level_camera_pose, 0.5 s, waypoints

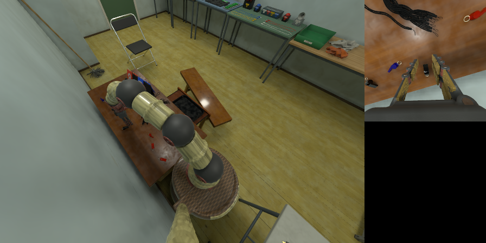R -445 888 520, 1 100 0, 39 0 -92, 42. Base. Camera 1073, 0 86 51, 100 -1 0
R389722380501600500539500408042 B500500500

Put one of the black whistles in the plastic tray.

R373721372501600500550500413042
